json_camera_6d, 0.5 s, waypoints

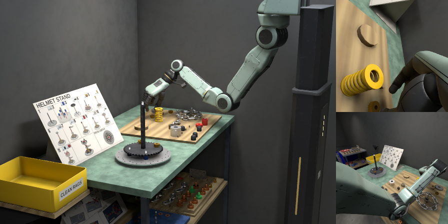R -88 -21 2619, -23 84 50, -81 12 -57, 19, tips 19 29 149, 20 83 150, 8 52 90, -13 48 80. Camera 763, 0 -96 -27
{"arm": {"position": [-0.088, -0.021, 2.619], "rotation": [0.535, 0.533, -0.656, -0.814, 0.117, -0.569], "gripper": 0.019, "thumb": [0.019, 0.029, 0.149], "index": [0.020, 0.083, 0.150], "middle": [0.008, 0.052, 0.090], "ring": [-0.013, 0.048, 0.080]}}

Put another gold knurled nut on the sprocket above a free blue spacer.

{"arm": {"position": [-0.081, -0.007, 2.630], "rotation": [0.535, 0.536, -0.653, -0.815, 0.122, -0.567], "gripper": 0.019, "thumb": [0.020, 0.030, 0.149], "index": [0.019, 0.082, 0.150], "middle": [0.008, 0.053, 0.090], "ring": [-0.013, 0.048, 0.080]}}
